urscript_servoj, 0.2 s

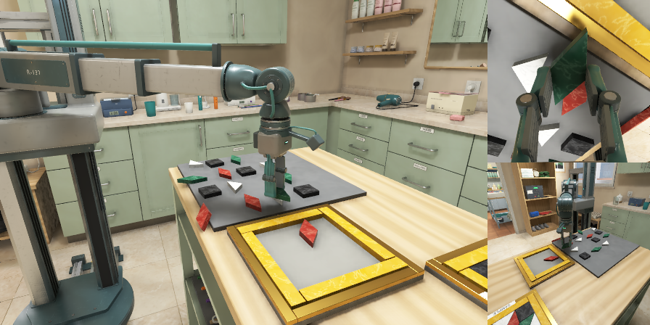R joints -50 87 152 171 0 -87 14, 552 601 69, 0 0 -100, 58 -81 0, 33. Torso joints 671. Base. Camera 1094 316 346, -88 34 -33, 37 93 -3
servoj([-0.8738, 1.5153, 0.152, 0.171, 0.0027, -1.5123, 0.2528])
rq_move(168)
set_torso([0.671])
set_base([0.000, 0.000, 0.0000])

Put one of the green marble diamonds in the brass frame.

servoj([-0.7965, 1.5164, 0.170, 0.188, 0.0031, -1.5139, 0.0795])
rq_move(191)
set_base([0.000, 0.000, -0.0002])
